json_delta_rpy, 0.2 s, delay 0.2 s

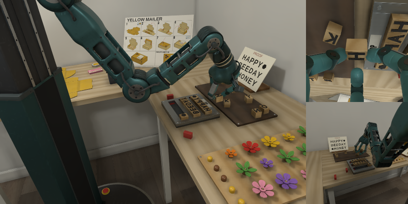R 511 163 922, -13 38 -91, -99 2 15, 27, tips 0 -24 152, 20 11 152, -15 9 150. Base. Camera 434 -594 1317, -19 85 -49, 98 17 -9

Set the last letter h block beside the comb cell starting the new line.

{"arm": {"position": {"x": -36.3, "y": -17.7, "z": 0.4}, "rotation": {"roll": 0.8, "pitch": -0.6, "yaw": -0.7}, "grip": 0.08}}
